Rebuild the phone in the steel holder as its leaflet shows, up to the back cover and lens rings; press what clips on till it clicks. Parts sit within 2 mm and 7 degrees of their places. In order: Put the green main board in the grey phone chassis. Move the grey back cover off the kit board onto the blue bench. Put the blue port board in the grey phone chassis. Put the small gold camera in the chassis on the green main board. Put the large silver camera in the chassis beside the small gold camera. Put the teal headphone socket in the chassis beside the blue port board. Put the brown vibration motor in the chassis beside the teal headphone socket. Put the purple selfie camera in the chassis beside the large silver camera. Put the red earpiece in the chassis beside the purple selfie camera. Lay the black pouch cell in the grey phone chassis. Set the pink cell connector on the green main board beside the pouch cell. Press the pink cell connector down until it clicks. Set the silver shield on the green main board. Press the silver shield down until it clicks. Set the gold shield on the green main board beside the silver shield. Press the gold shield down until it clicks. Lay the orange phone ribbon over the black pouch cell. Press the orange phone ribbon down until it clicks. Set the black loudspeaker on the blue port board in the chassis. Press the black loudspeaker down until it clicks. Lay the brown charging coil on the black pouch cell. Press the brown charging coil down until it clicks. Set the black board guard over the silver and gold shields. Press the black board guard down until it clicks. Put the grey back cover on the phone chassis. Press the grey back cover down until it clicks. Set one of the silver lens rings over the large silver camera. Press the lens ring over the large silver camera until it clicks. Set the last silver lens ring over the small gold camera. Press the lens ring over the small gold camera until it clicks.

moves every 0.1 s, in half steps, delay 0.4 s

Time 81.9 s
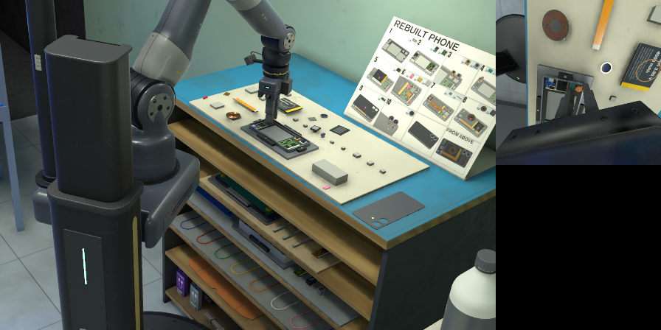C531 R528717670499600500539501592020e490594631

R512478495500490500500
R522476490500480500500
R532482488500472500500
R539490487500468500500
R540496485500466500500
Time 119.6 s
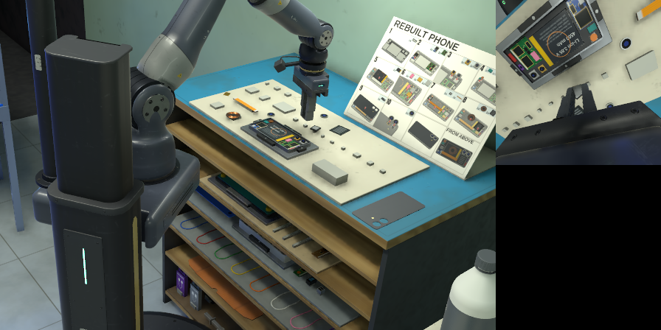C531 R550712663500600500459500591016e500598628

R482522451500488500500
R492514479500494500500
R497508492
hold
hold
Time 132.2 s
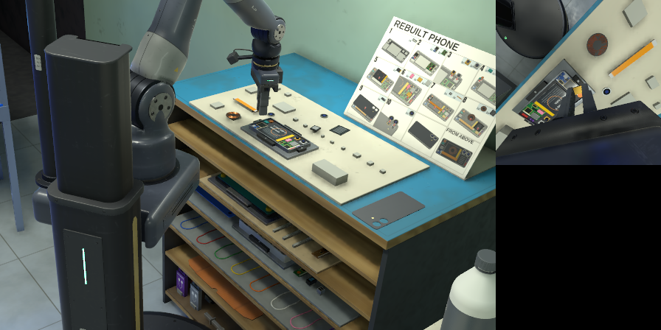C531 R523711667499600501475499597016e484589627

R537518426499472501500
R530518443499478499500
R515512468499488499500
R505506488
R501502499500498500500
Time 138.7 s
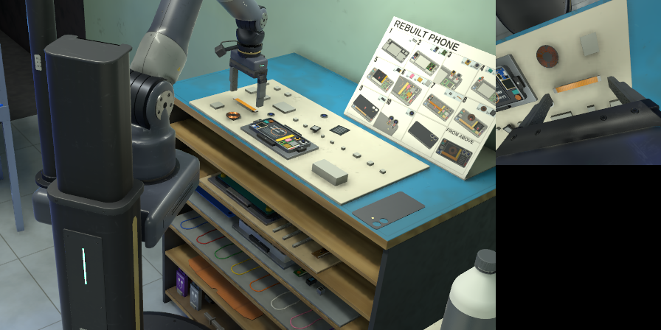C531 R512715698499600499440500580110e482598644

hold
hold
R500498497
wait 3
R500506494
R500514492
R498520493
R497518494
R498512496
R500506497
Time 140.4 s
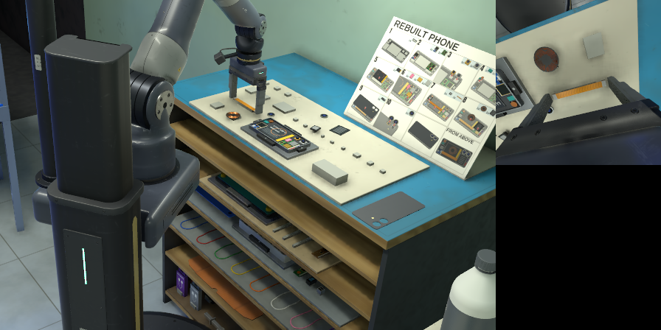C531 R512720696499600499440500580110e483600646

R499500499
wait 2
R500494497
R501484493
R507470477
R515462457
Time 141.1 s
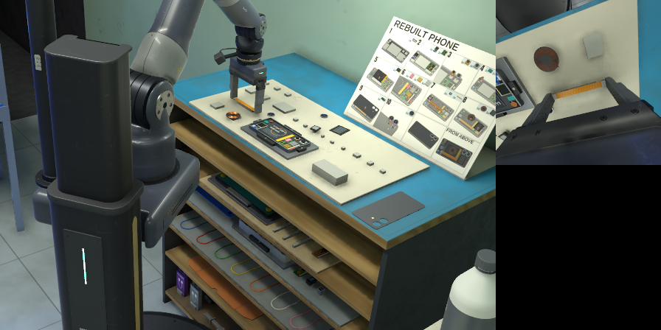C531 R512720696499600499440500580102e483600646

R523466429
R531476409
R534486399
R533496401
R535502402499498499500
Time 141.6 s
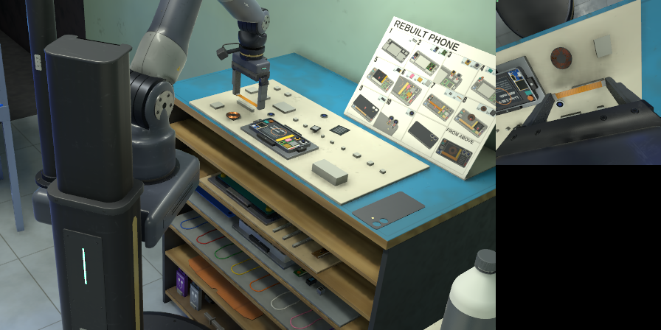C531 R514713690499600500440500580102e482596641

R533504403
R529514413
R523524429
R513522458
R505516483
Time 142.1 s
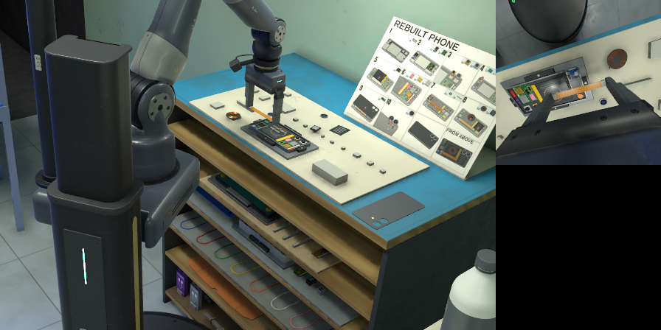C531 R523711663499600500439500579102e484589626

R501510496
hold
hold
hold
hold
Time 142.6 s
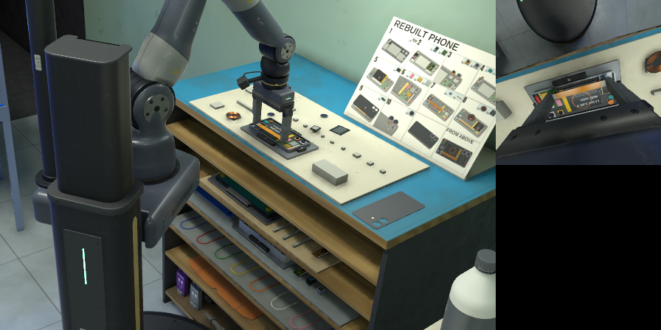C531 R527716651499600500439500579102e488589621

hold
R499500501
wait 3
R500502500
R501504499
hold
R499500499500500500504
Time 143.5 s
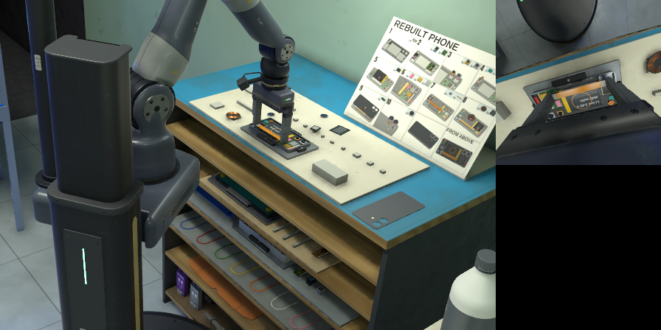C531 R527717651500600499439500579102e488589621

hold
hold
R500500500
hold
hold
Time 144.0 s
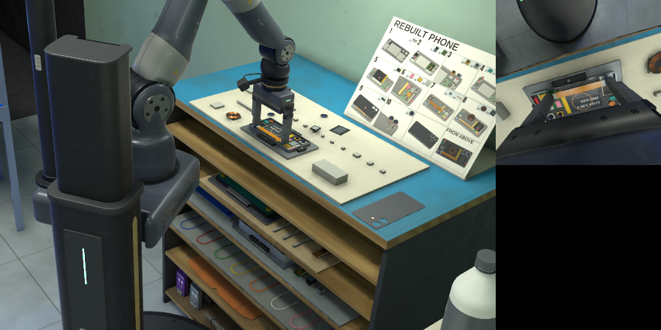C531 R527717651499600499439500579106e489589622

hold
R499494499
R500492497503502500473
R500494497
R500498500500500500500
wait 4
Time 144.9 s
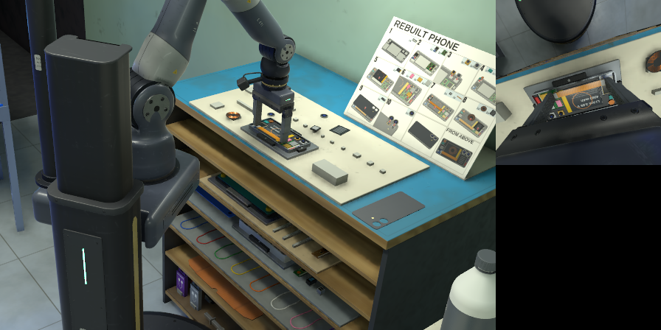C531 R527716651500600500440499580095e488589621

hold
R499502499
R499506499
R500508500
R501508499
R501510499
R500512500
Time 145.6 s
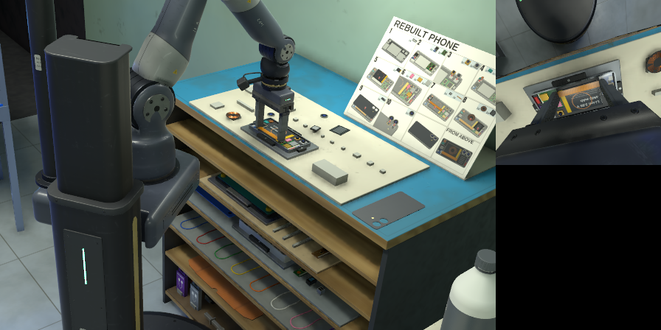C531 R527717651500600500439500580079e488589621

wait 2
R501504499
R503496500500500500460
R509482502500498500460
R519470509500496500460
R542474522500490500460
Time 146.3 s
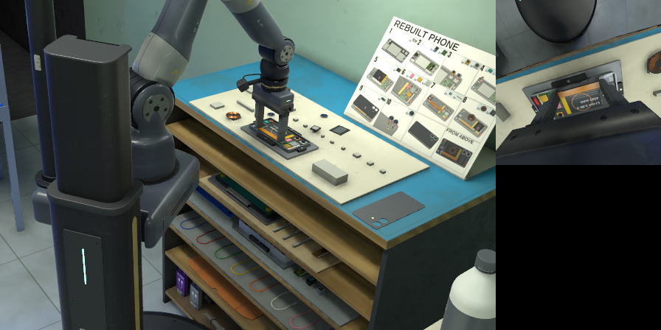C531 R527717651500600500439500580079e489589622

R567484533500482500468
R583494542500478500500
R589498545500478500500
R586504542500478500500
R576508536500480500500
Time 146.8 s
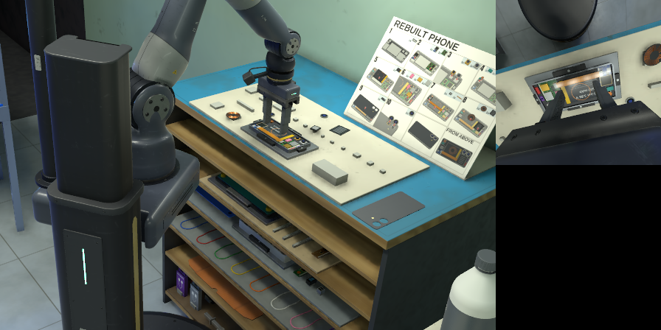C531 R532713653500600500436500577052e489589621

R549510526501488499500
R523508513501494499500
R509504505
R504502501
hold
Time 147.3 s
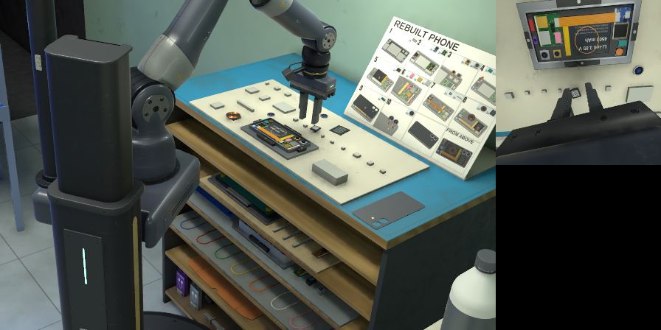C531 R555713664499600499422499563029e502600628

hold
hold
hold
R498508496
R498516493
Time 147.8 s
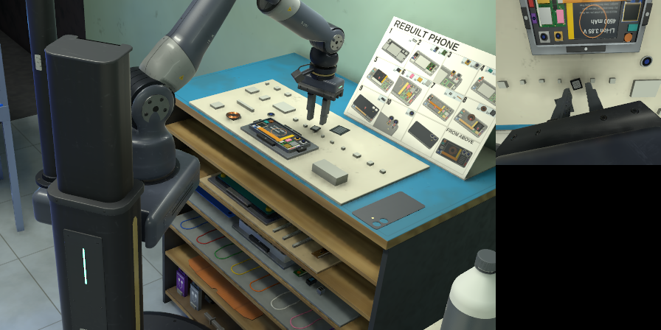C531 R558715666499600500420499561029e505602629

R498518493
R500516494
R500512497499500499500
R499508499
R499502499
hold
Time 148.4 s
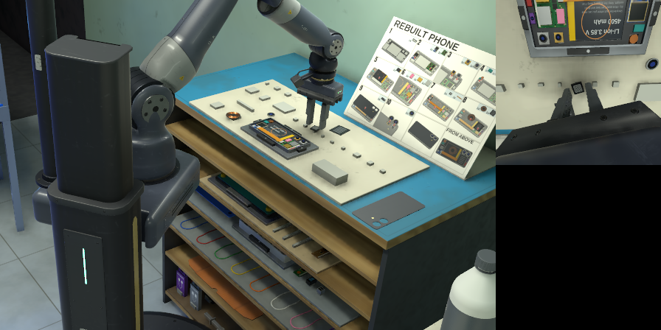C531 R558718665499600500420499561029e506603630

R499498499500500500489
hold
hold
hold
hold
hold
